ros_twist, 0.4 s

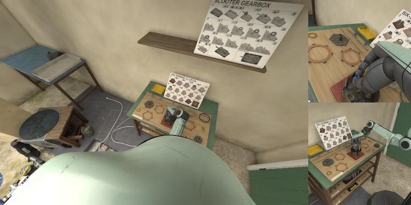R 527 105 128, -11 19 -97, 86 50 0, 0, tips 19 42 148, 22 68 150, 8 54 78, -13 51 69. Base. Camera 53 19 986, 53 25 -81, 43 -90 0

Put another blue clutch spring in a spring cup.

twist: {linear: {x: 0.000, y: 0.001, z: -0.041}, angular: {x: 0.00, y: 0.00, z: 0.00}}
gripper: {position: 0.000}
thumb: {thumb_x: 0.000, thumb_y: 0.000, thumb_z: 0.000}
index: {index_x: 0.000, index_y: 0.000, index_z: 0.000}
middle: {middle_x: 0.000, middle_y: 0.000, middle_z: 0.000}
ring: {ring_x: 0.000, ring_y: 0.000, ring_z: 0.000}
cmd_vel: {linear: {x: 0.000, y: 0.000}, angular: {z: 0.000}}
